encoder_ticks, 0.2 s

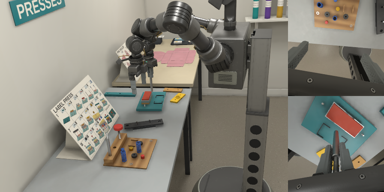R joints 107 11 -118 84 -66 19 102, 581 -122 992, 0 1 -100, 87 -49 0, 15. L joints -18 137 19 118 -62 35 142, 415 432 1168, 0 0 -100, 0 -100 0, 110. Torso joints 766. Base. Camera -161 1673 1759, 37 -83 -43, -93 -37 -9
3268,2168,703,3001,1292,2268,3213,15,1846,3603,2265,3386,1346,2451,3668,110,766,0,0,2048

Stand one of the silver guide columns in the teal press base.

3270,2162,703,3000,1289,2268,3214,0,1849,3599,2261,3387,1345,2449,3663,110,766,0,0,2034
